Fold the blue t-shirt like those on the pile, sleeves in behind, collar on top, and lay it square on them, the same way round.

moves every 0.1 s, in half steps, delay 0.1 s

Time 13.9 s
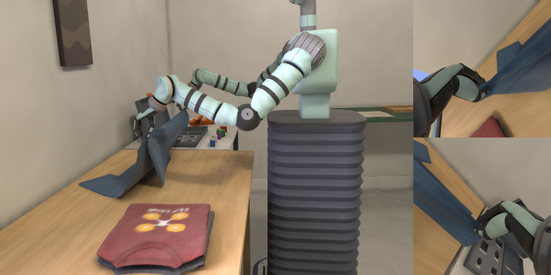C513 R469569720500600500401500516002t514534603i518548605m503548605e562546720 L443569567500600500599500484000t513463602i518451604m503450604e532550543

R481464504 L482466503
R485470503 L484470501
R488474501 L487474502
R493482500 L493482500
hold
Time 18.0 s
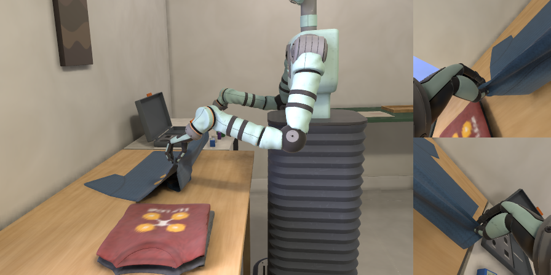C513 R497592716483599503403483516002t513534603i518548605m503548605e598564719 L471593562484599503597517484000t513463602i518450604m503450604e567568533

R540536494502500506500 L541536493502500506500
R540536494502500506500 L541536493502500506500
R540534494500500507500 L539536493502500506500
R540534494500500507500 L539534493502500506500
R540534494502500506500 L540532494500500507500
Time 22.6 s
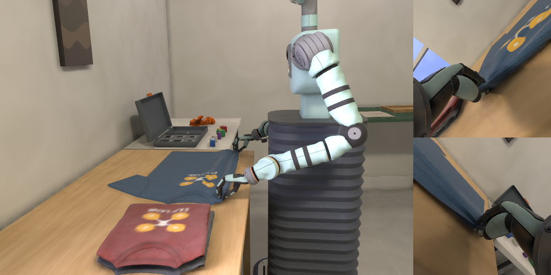C513 R538625709459591507410458515001t514534603i518548605m503548605e643565697 L512625555458591507589543485000t513463602i518450605m503450605e616566535

R504496499t499495501i499502500m501502500 L502496499t502489495i500511496m500505498
Rt498494501 L502496499t501501500i501504499m500501500
R503496501t499491501i499505500m500505500 L503496501t500510502i501497500m500497500
R503496501t499494501i499503500m500503500 L504496499t500510502i500497500m500498500
R502496499t500493500i500506500m500505500 Lt500514502i499492500m500494500
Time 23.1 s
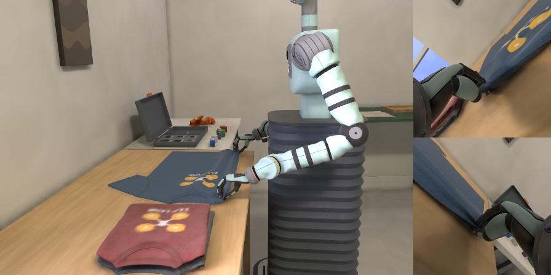C513 R539624709459591507410458515010t513528604i518551605m504551605e644565697 L513624555458591507589543485004t513466603i518451605m504449605e617566534

R502496499t500498500i500502500m500502500 L502498499t500507501i500497501m500498501
R502496499t500496500i500505500m500505500 L503498501t500507500i500494500m500494500
R503496501t500499500i500502500m500502500 L503496501t500502500i500498500m500498500
R503498501t500495500i500506500m500506500 L502496499t500505500i500494500m500494500
R504496499t500498500i500502500m500502500 L503496498t500502500i500498500m500498500
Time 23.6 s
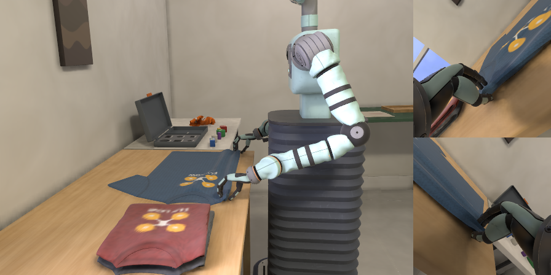C513 R540624709459591507410458515023t512522605i517557605m504557605e645564697 L514624555458591507589543485023t513479605i518443605m504443605e618565534

R508490497t500494500i500506500m500506500 L509490499499500498500t500506500i500494500m500494500
R512484496501500497500t500498500i500501500m500501500 L513484498499500496500t500502500i500499500m500499500
R515482497499500496500t500494500i500505500m500506500 L515482497499500496500t500506500i500494500m500494500
R516482499499500496500t500498500i500501500m500501500 L516482499499500496500t500502500i500499500m500499500
R516482499499500496500t500494500i500506500m500506500 L516482499499500496500t500506500i500494500m500494500
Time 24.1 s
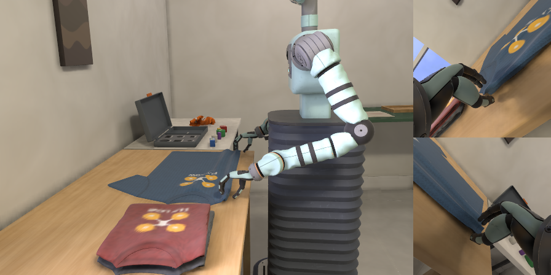C513 R542621708460591507410460515032t512517605i517562605m504562605e648562697 L517622554460592507590540485033t513483605i518438605m504438605e621563533

R513482498499500496500 L513482498499500496500
R508490497 L508488497
R502496499
hold
hold
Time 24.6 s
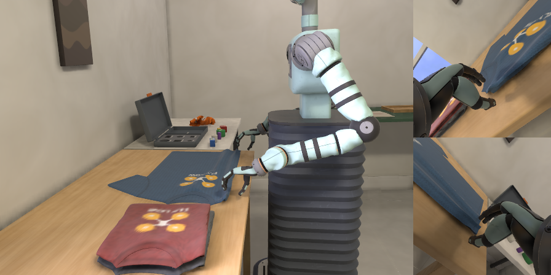C513 R546618708463593507409462515044t512512605i518568605m504568605e651560698 L520618554463593506591538485044t513489605i518432605m504432605e624561532

hold
L498498501
hold
L498500501
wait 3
R488490501498500497500t501499500 L487488502499500496500t500501500
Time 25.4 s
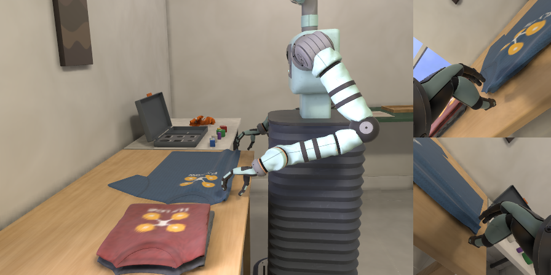C513 R546618708463593507409462515044t512511605i518568605m504568605e651560698 L520619554463593506591538485044t513489605i518432605m504432605e624561532

R478480503498500494500t501498500i500501500m500501500 L476480504498500494500i500499500m500499500
R472476505500500493500 L470476506498500494500
R467474506499500491500t500498500i500502500m500502500 L467474506499500491500t500502500i500498500m500498500
R460472506499500491500 L461472507499500491500
R456472506499500491500 L457472508499500491500
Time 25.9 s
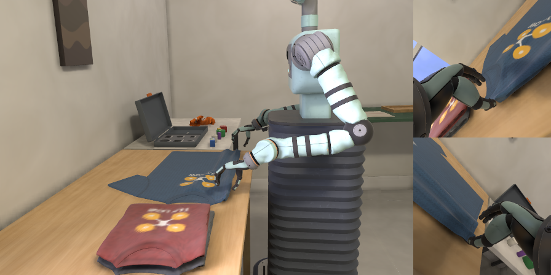C513 R539613709469595505406468516047t513510605i518569605m504569605e647561703 L513613555469595505594532485047t512490605i518431605m504431605e619563531

R453478506499500491500 L452478509499500491500
R449486506499500491500 L449488511499500491500
R442492508499500491500 L445494511499500491500
R441496509499500491500 L442496511499500491500
R438498509499500491500e429508525 L439498513499500491500
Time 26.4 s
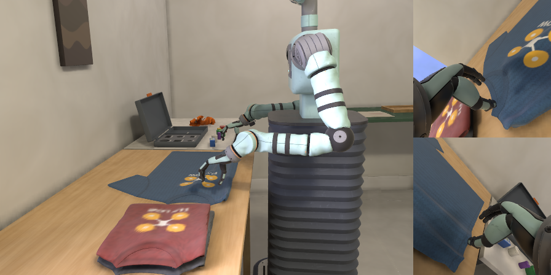C513 R524610711478597504404477516048t513509605i518569605m504570605e629565711 L498610559477597504596523484048t512491605i518430605m503430605e600569531

R435500511499500491500 L435498516499500491500
R432500511499500491500 L433500515499500491500
R432500511500500493500 L433500515499500491500
R434500509500500493500 L433500515498500494500
R434500509498500494500 L434500514498500494500
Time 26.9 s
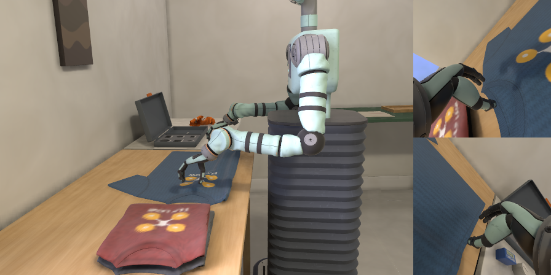C513 R507611714485599503402485516048t513509605i518569605m504570605e611566715 L481611563485599503598515484048t512491605i518430605m503430605e582571534

R435502508498500494500 L436502513500500493500
R438502509500500493500 L438502512500500493500
R441504509499500491500 L438504509497500492500
R441508509499500491500 L440508508497500492500
R442514508499500491500 L442514508499500491500
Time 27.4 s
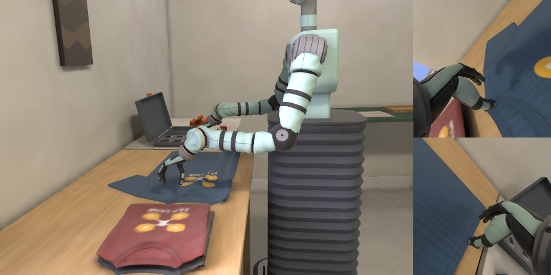C513 R489613717493600501402493516048t513509605i518569605m504570605e590564716 L463613566493600501598507484048t512491605i518430605m503430605e561568539

R444518507499500491500 L445520509499500491500
R456522506500500493500 L454524507498500494500
R467526506 L467526506499500496500
R480526502500500500500 L481524504
R491526501 L491524501
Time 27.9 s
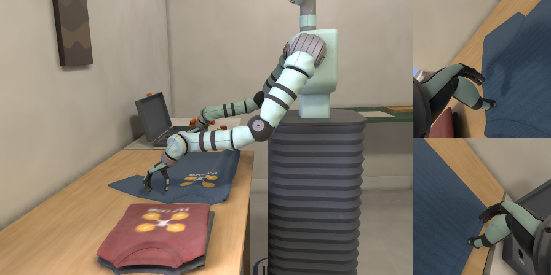C513 R476620719500600500401500516048t513509605i518569605m504570605e572558713 L451621568500600500599500484048t512491605i518430605m503430605e544561546

R497526499 L497526499
R500524500 L500524500
R500512500 L500512500
R503502501502500499500
R503502501
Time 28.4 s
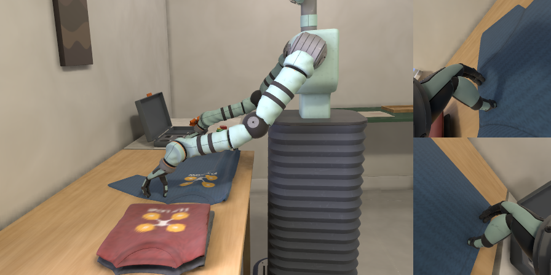C513 R475626719500600500401500516048t513509605i518570605m504570605e567557710 L449626569500600501599500484048t512491605i518431605m504431605e540559549

hold
Lm500499500
Rt500502500i500499500 Lt500498500i500501500m500501500
Rt500510500i500494500m500497500 Lt501491500i500506500m500503500
Rt501517498i500490499m500495499 Lt501484498i500510499m500505499
Rt501520497i500487498m500493499 Lt501480497i499512499m500506499
Rt501520496i500486498m500491499 Lt501480496i499513498m500508499
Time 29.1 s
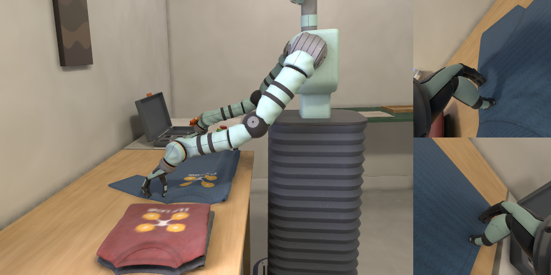C513 R475626719500600500401500516030t513521604i518562605m504565604e566557710 L449626569500600500599500484031t513481604i518438605m504435604e540559549

Rt500511498i500491499 Lt501489498i500508499
Rt500503500i500496500 Lt500497500m500505500
Rt500497501i500500501 Lt500503501i501500500m500502500
Rt499490502i500505501m500502501 Lt499508502i500496501m500498501
Rt499487502i500507501m500504501 Lt499512502i500492501m500496501
